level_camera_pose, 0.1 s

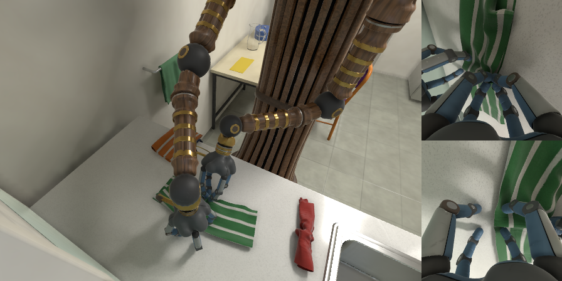R -62 772 269, 1 100 1, 94 -1 33, 69, tips 0 -45 179, 45 0 179, 0 44 179, -45 0 179. L -1 758 391, -26 81 -53, -39 42 82, 5, tips 0 9 179, 12 2 178, 1 -15 179, -12 0 179. Camera 1701, 0 75 67, 100 0 0
R484693317501600501594499533069t500500500i500500500m500500500r500500500 L500689348474581447461542582005t500500500i500500500m500500500r500500500

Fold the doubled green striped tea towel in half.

Rt500503500i498500500m500498500r502500500 L500689348474581447461542582000t500485491i479499486m499524485r524501484
